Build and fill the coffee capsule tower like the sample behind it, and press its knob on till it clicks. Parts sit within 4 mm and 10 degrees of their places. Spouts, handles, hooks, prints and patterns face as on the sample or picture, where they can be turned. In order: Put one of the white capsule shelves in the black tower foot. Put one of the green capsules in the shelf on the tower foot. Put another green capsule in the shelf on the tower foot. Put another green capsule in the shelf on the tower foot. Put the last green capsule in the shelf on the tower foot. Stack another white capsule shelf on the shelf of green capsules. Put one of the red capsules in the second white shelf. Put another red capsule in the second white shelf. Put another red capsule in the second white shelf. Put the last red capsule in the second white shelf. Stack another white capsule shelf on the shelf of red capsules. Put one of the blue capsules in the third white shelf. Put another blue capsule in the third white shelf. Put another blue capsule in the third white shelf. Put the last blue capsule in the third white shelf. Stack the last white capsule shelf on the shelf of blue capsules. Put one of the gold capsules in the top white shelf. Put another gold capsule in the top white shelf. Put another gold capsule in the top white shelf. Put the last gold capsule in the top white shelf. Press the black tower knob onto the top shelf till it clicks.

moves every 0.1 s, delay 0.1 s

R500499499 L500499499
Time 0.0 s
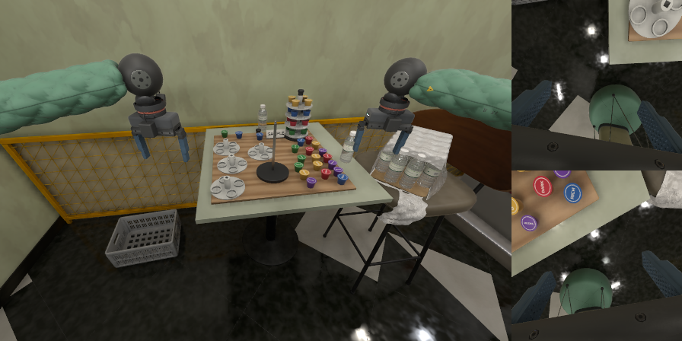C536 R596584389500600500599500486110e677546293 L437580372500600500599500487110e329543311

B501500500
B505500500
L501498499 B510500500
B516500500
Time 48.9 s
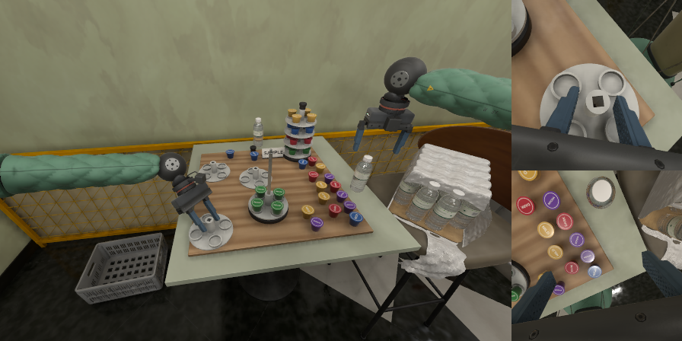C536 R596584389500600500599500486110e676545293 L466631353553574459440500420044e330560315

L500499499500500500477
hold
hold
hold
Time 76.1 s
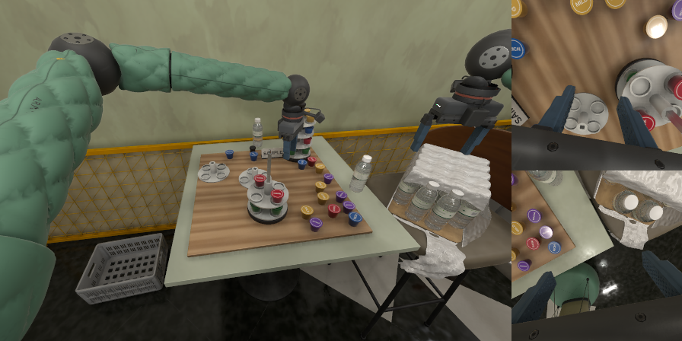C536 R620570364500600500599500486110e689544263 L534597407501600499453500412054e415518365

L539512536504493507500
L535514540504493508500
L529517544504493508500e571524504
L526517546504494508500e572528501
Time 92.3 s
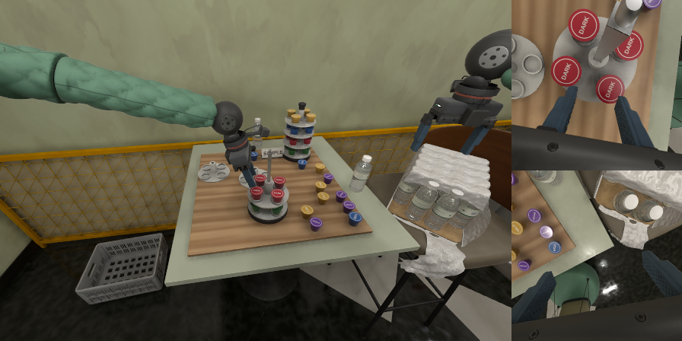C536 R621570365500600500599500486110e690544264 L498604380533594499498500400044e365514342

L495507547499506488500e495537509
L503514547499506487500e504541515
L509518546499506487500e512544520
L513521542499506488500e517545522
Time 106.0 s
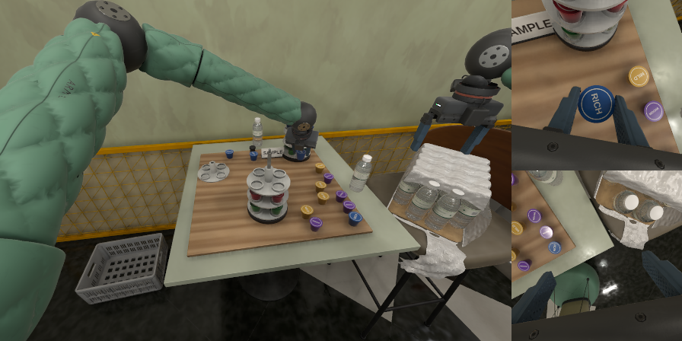C536 R620569364500600500599500486110e689544263 L547609428516588545594500467041e431505362

L486476473499481500500e508478491
L486477472499481500500
L486479471500481500500
L485480470500481501500
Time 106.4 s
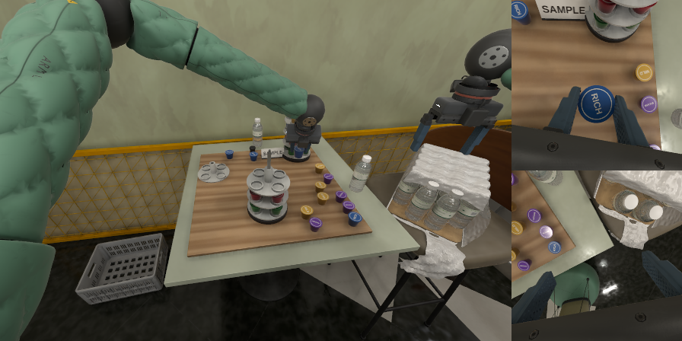C536 R620570364500600500599500486110e689544263 L541600417504588547600500493041e431494357

L485482469500481501500e509483490
L485483468500481500500e509483490
L484486467500481500500e508485491
L483489466499481500500e507488493
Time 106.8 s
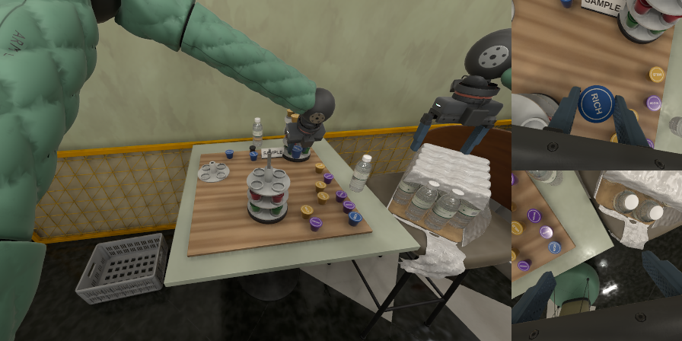C536 R620570364500600500599500486110e689544263 L536593405491588547598500520041e432484352

L483492466499481500500e508490494
L483495465500480500500e508491495
L483498465500481500500e509494496
L483501464500481500500e509495497
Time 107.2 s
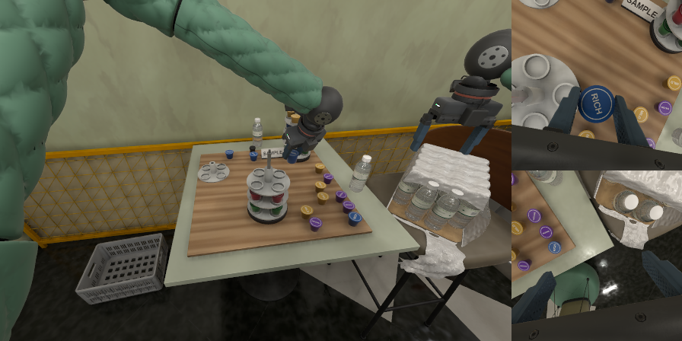C536 R620570365500600500599500486110e689544264 L529590391479588542589500546041e433477348

L483502465499481500500e509496497
L483503465499481500500
L483504468500483500500
L485504475500487500500
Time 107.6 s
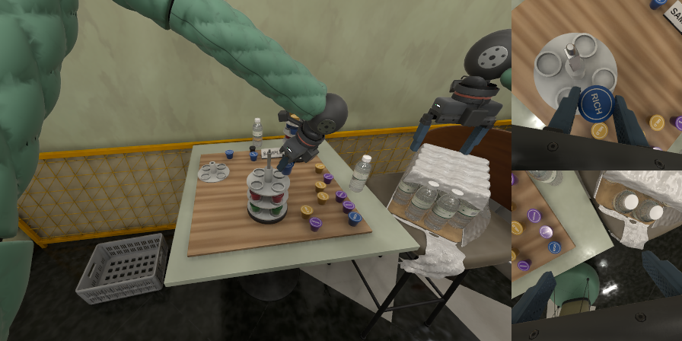C536 R620570365500600500599500486110e689544264 L523591377468588534573500568041e434473345

L487505483499491500500
L490507493499494500500
L493509500
L496506502500499500500
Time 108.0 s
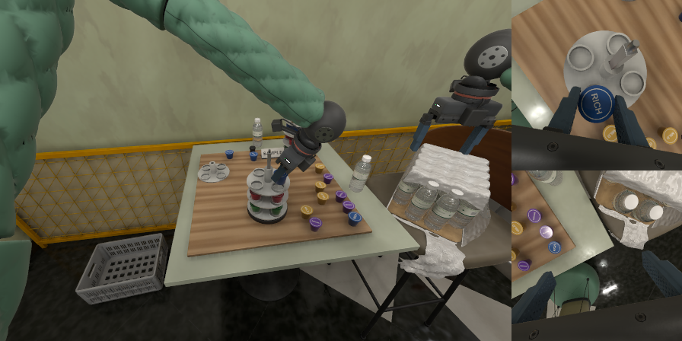C536 R620570365500600500599500486110e689544264 L518594370464588529562500578041e433473344

hold
hold
hold
hold
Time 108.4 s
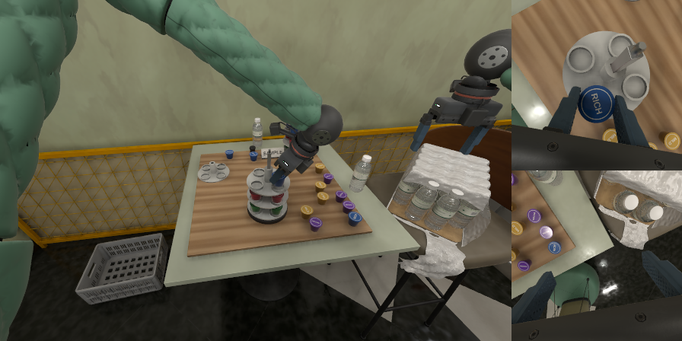C536 R620570365500600500599500486110e689544263 L517595370463588529562500579041e433474345

L500503501
L500507501
L500509501e512508506
L500508500e511507506
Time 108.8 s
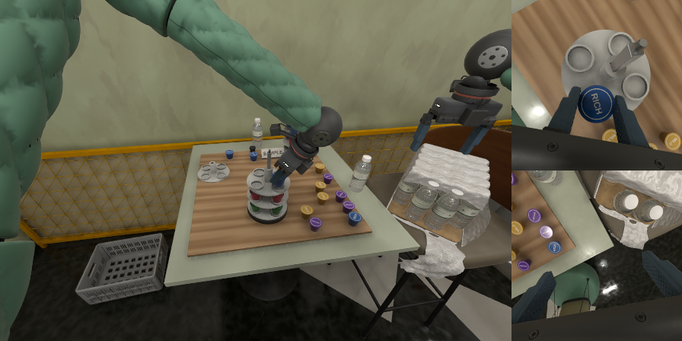C536 R620570365500600500599500486110e689544264 L517597371463588529562500579041e434475346

L500506499
L499504499500499500513
hold
hold
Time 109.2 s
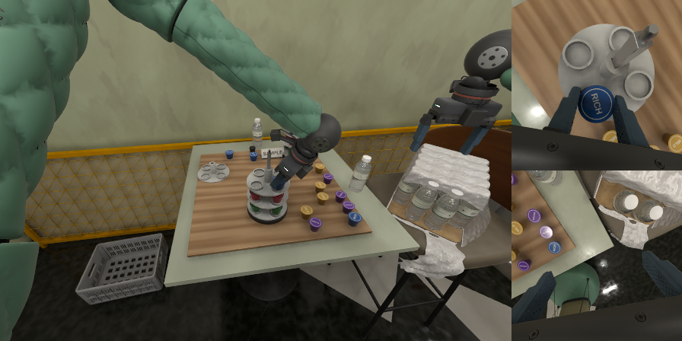C536 R620570365500600500599500486110e689544264 L517601371463588529561500579041e436476347

hold
L499497498
L501490496
L504482492500501499500
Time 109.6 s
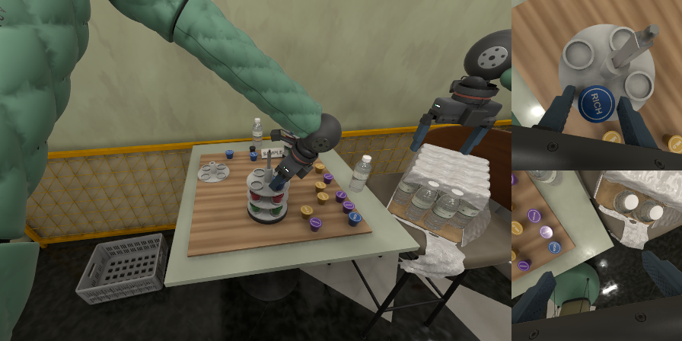C536 R620570365500600500599500486110e689544264 L517600371463588528561500579054e436476347

L510480485499502498500
L517483480498504496500
L526493480496505495500
L534503485495506494500e519514510
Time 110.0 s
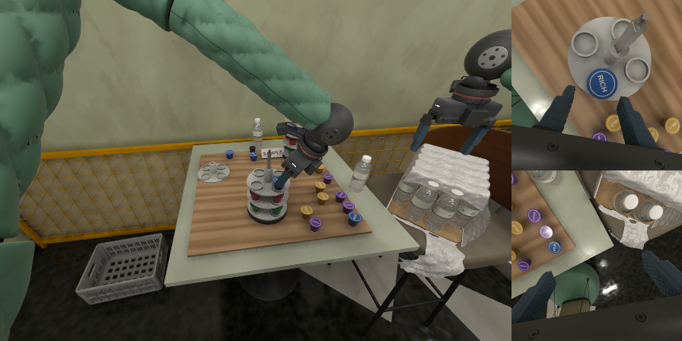C536 R620570365500600500599500486110e689544264 L523593365467590528564499577054e435473345

L543515492493508493500e526524517
L549522497492509493500
L551526500492509492500
L551528501492509492500e529543525
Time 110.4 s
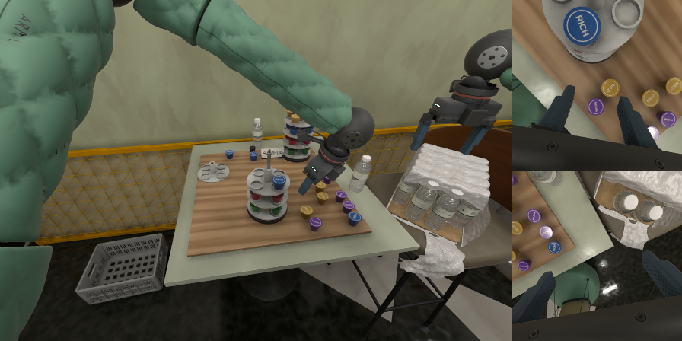C536 R620570365500600500599500486110e689544264 L541600362478595522572501569054e443480350

L551528502492510492500e529544523
L551527502491510492500e530547522
L551527502491510492500e529549521
L549528501491509492500e529551519
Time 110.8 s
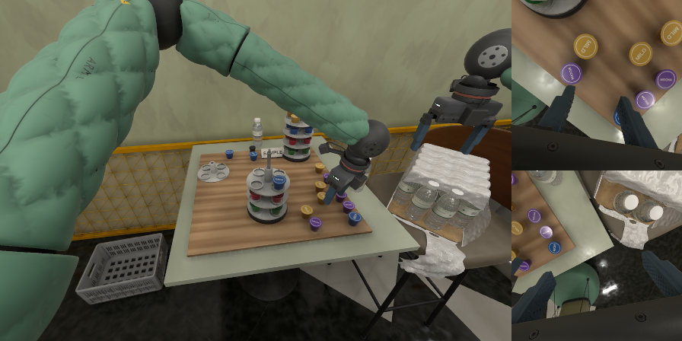C536 R620570365500600500599500486110e689544264 L562611363490599512581501559054e454495358

L543527500492508494500e528548515
L535524498493507495500e525544512
L525518498496505496500e520534508
L516514498498503497500e516525505
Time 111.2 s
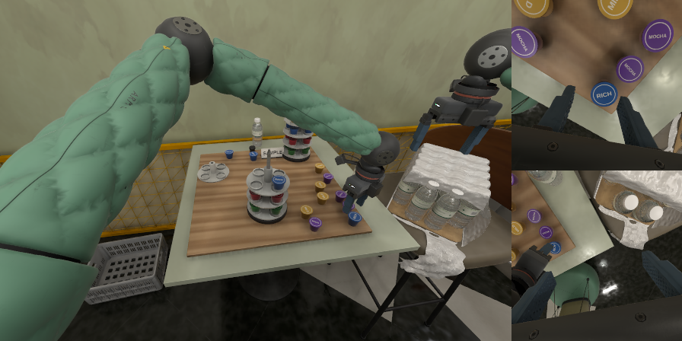C536 R620570364500600500599500486110e688544263 L579622363498600501587501550054e464512363

L507507498499501499500
hold
hold
hold
L499505499
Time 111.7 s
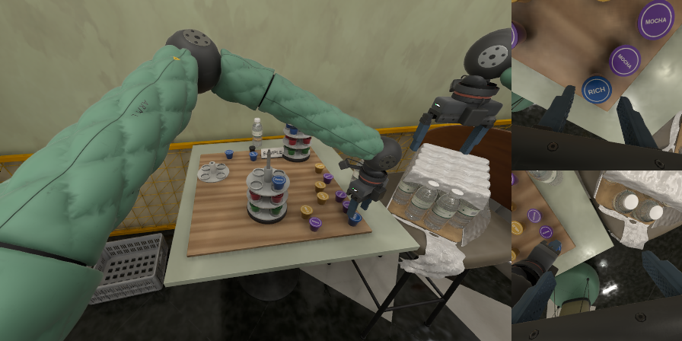C536 R620570364500600500599500486110e688544264 L582625363500600500587500549054e467517365

L499512499
L499517499
L499516500
L499512499
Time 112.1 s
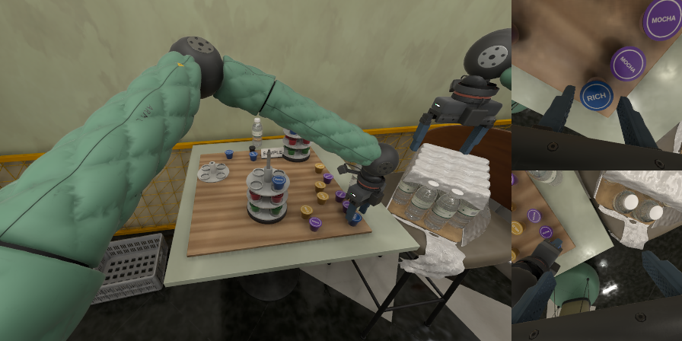C536 R620570364500600500599500486110e688544264 L582631363500600500587501549054e468520365

L499507499
hold
hold
hold
